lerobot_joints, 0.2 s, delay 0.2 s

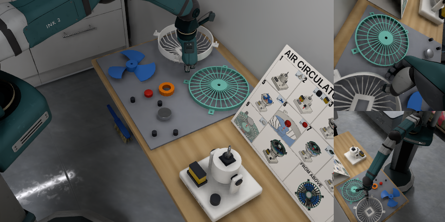R joints 19 76 55 49 131, 694 -201 57, 52 30 -80, -69 -41 -60, 22, tips 15 29 124, 21 65 126, 4 66 126. Torso joints 769. Base. Camera -249 -594 926, 59 30 -75, 45 -89 -1
{"j1.pos": 19.0, "j2.pos": 76.4, "j3.pos": 54.7, "j4.pos": 48.7, "j5.pos": 130.5, "grip.pos": 23, "thumb_x.pos": 15.2, "thumb_y.pos": 28.6, "thumb_z.pos": 124.5, "index_x.pos": 20.7, "index_y.pos": 65.1, "index_z.pos": 125.6, "middle_x.pos": 4.4, "middle_y.pos": 65.6, "middle_z.pos": 125.7, "t1.pos": 769.1, "forward.pos": 0.0, "left.pos": 0.0, "turn_left.pos": 0.0}

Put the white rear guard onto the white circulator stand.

{"j1.pos": 19.0, "j2.pos": 76.3, "j3.pos": 54.7, "j4.pos": 48.7, "j5.pos": 130.6, "grip.pos": 6, "thumb_x.pos": 15.3, "thumb_y.pos": 36.7, "thumb_z.pos": 124.5, "index_x.pos": 20.7, "index_y.pos": 55.2, "index_z.pos": 125.8, "middle_x.pos": 4.4, "middle_y.pos": 55.6, "middle_z.pos": 125.9, "t1.pos": 769.1, "forward.pos": 0.1, "left.pos": 0.0, "turn_left.pos": 0.0}
